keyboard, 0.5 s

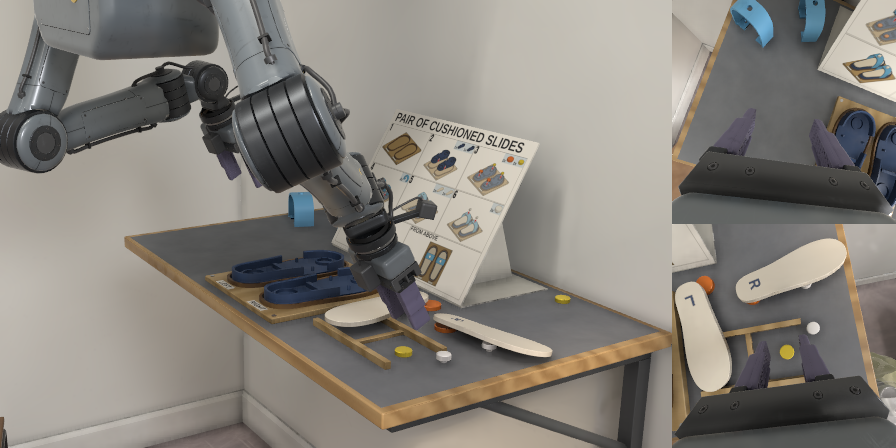R 110 497 1331, 40 88 24, 53 -1 -85, 42. L -168 410 1843, 33 90 29, 67 -1 -75, 76. Base. Camera 1361, 0 26 96, 100 -1 0

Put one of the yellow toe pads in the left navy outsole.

R> f9 L> w1
